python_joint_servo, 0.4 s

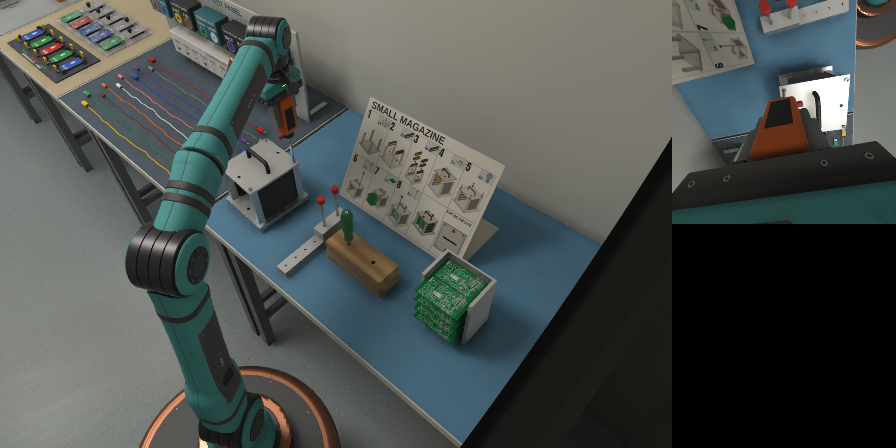R joints -21 2 81 0 97 -62, 622 217 305, 0 0 -100, -99 12 0, 42. Base. Camera -100 -608 1142, 47 45 -76, 62 -78 -8
arm.servo_j([-0.370, 0.029, 1.410, -0.003, 1.699, -1.080])
arm.gripper.move(0.042)
base.move(0.000, 0.000, 0.000)

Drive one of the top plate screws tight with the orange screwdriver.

arm.servo_j([-0.367, 0.028, 1.426, 0.002, 1.686, -1.081])
arm.gripper.move(0.032)
